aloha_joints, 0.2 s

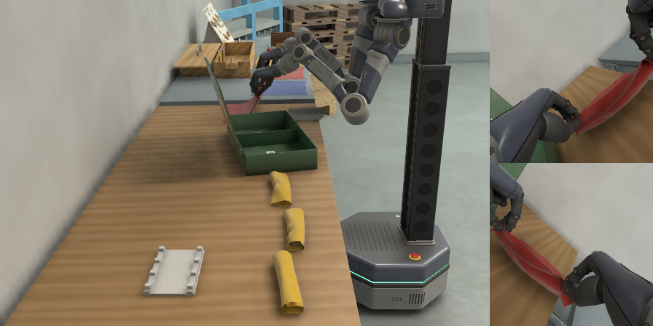R joints -16 24 3 110 -4 -78 2, 548 -87 969, 33 6 -94, 93 18 33, 0, tips 16 41 124, 23 47 125, 7 51 126, -10 43 56, -22 42 51. L joints 40 41 -66 107 14 -69 31, 564 110 955, 33 -7 -94, -92 18 -34, 0, tips 19 -44 123, 27 -55 126, 8 -50 123, -10 -43 56, -22 -42 51. Torso joints 565. Base. Camera 478 2236 1542, 6 -92 -38, -100 -5 -4
[0.690, 0.723, -1.151, 1.872, 0.248, -1.208, 0.540, 0.00, 0.019, -0.044, 0.123, 0.027, -0.055, 0.126, 0.008, -0.050, 0.123, -0.010, -0.043, 0.056, -0.022, -0.042, 0.051, -0.288, 0.422, 0.044, 1.925, -0.064, -1.360, 0.028, 0.00, 0.016, 0.041, 0.124, 0.023, 0.047, 0.125, 0.007, 0.051, 0.126, -0.010, 0.043, 0.056, -0.022, 0.042, 0.051, 0.565, 0.000, 0.000, 0.000]

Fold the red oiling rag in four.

[0.700, 0.707, -1.153, 1.954, 0.215, -1.251, 0.553, 0.00, 0.019, -0.072, 0.108, 0.020, -0.037, 0.118, 0.005, -0.039, 0.116, -0.011, -0.042, 0.056, -0.021, -0.041, 0.052, -0.288, 0.420, 0.043, 2.002, -0.063, -1.403, 0.026, 0.00, 0.020, 0.074, 0.107, 0.018, 0.032, 0.117, 0.004, 0.034, 0.115, -0.010, 0.043, 0.055, -0.022, 0.042, 0.051, 0.565, 0.000, 0.000, 0.000]
